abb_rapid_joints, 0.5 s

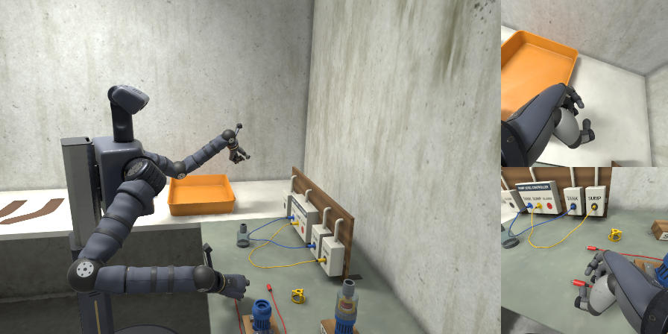R joints -52 30 40 117 89 -45 -1, 296 -407 31, 22 60 -77, 94 -35 0, 13, tips 17 27 106, 17 66 108, 6 43 74, -10 40 66, -22 40 59. L joints 60 16 -25 77 2 -101 127, 738 274 281, 73 -20 -66, 8 -92 37, 13, tips 18 -27 107, 17 -67 108, 6 -44 74, -10 -40 66, -21 -39 60. Torso joints 687. Base. Camera -169 -1295 748, 49 83 -27, 86 -51 2
T_ROB_R: MoveAbsJ [-51.9,29.9,39.7,116.9,89.1,-44.5,-1.5], vmax, fine, tool0;
T_ROB_R: g_MoveTo 12.7;
T_ROB_R: Set_thumb [17.1,27.2,106.0];
T_ROB_R: Set_index [17.3,66.5,108.0];
T_ROB_R: Set_middle [6.2,43.4,74.2];
T_ROB_R: Set_ring [-9.8,40.1,66.2];
T_ROB_R: Set_little [-21.7,39.5,59.3];
T_ROB_L: MoveAbsJ [60.2,15.9,-24.9,76.9,1.5,-101.3,127.3], vmax, fine, tool0;
T_ROB_L: g_MoveTo 13.2;
T_ROB_L: Set_thumb [17.6,-27.1,106.7];
T_ROB_L: Set_index [17.4,-66.6,107.7];
T_ROB_L: Set_middle [6.5,-43.8,74.1];
T_ROB_L: Set_ring [-10.2,-40.1,66.0];
T_ROB_L: Set_little [-21.2,-38.7,59.7];
Set_torso [687.1];
Set_base [0.0,0.0,0.0];

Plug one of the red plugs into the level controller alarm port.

T_ROB_R: MoveAbsJ [-49.8,31.0,33.2,118.0,74.3,-40.7,6.1], vmax, fine, tool0;
T_ROB_R: g_MoveTo 12.9;
T_ROB_R: Set_thumb [16.6,26.4,106.0];
T_ROB_R: Set_index [17.2,66.7,107.9];
T_ROB_R: Set_middle [6.1,43.7,74.1];
T_ROB_R: Set_ring [-9.9,40.1,66.3];
T_ROB_R: Set_little [-20.7,39.6,58.9];
T_ROB_L: g_MoveTo 13.4;
T_ROB_L: Set_thumb [17.2,-26.6,105.9];
T_ROB_L: Set_index [16.9,-66.6,107.7];
T_ROB_L: Set_middle [6.5,-43.9,74.3];
T_ROB_L: Set_ring [-10.3,-40.0,66.0];
T_ROB_L: Set_little [-21.5,-38.8,59.7];
Set_base [0.2,0.0,0.0];
